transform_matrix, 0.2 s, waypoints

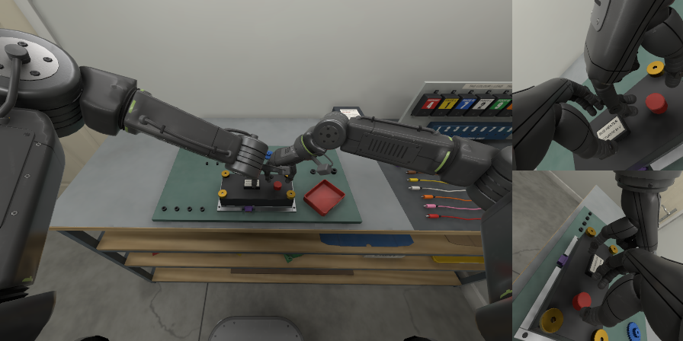R 483 -67 123, 0 0 -100, 18 98 0, 37, tips 12 16 105, 20 68 105, 5 63 105, -8 34 55, -18 33 50. L 491 5 123, 0 0 -100, -100 1 0, 44, tips 13 -11 105, 20 -68 105, 6 -68 105, -8 -34 56, -17 -33 50. Base. Head 0 49. Camera 133 -1 561, 66 0 -75, 0 -100 0
right matrix: -0.984 0.181 0.001 0.483 0.181 0.984 -0.001 -0.067 -0.001 0.000 -1.000 0.123; gripper: 0.037; thumb: 0.012 0.016 0.105; index: 0.020 0.068 0.105; middle: 0.005 0.063 0.105; ring: -0.008 0.034 0.055; little: -0.018 0.033 0.050
left matrix: -0.008 -1.000 0.002 0.491 -1.000 0.008 0.004 0.005 -0.004 -0.002 -1.000 0.123; gripper: 0.044; thumb: 0.013 -0.011 0.105; index: 0.020 -0.068 0.105; middle: 0.006 -0.068 0.105; ring: -0.008 -0.034 0.056; little: -0.017 -0.033 0.050
base: 0.000 0.000 0.000
head: 0.001 0.850

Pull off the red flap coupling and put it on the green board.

right matrix: -0.983 0.185 -0.002 0.483 0.185 0.983 0.000 -0.066 0.002 -0.001 -1.000 0.098; gripper: 0.035; thumb: 0.013 0.016 0.105; index: 0.020 0.064 0.105; middle: 0.005 0.063 0.106; ring: -0.008 0.033 0.055; little: -0.018 0.032 0.050
left matrix: 0.000 -1.000 -0.002 0.491 -1.000 0.000 0.000 0.006 0.000 0.002 -1.000 0.099; gripper: 0.045; ring: -0.008 -0.034 0.055; little: -0.018 -0.033 0.050
head: -0.015 0.850
